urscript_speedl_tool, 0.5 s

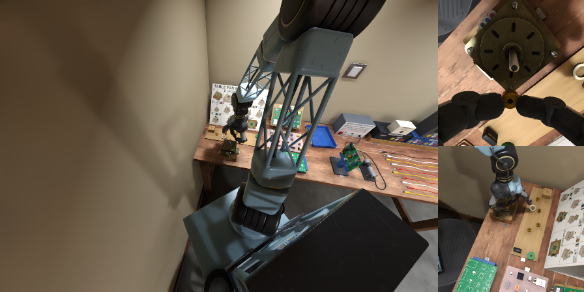R 108 699 591, 0 100 0, -54 0 84, 11, tips 0 -19 157, 30 95 176, 0 15 160, -30 95 176. Base. Camera 836, 0 80 60, 100 0 0

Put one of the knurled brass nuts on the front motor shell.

speedl(in_tool([-0.001, 0.001, 0.023, 0.00, 0.00, 0.00]), a=5)
rq_move(255)
set_thumb([0.000, 0.000, 0.000])
set_index([0.000, 0.000, 0.000])
set_middle([0.000, 0.000, 0.000])
set_ring([0.000, 0.000, 0.000])
set_base([0.000, 0.000, 0.000])
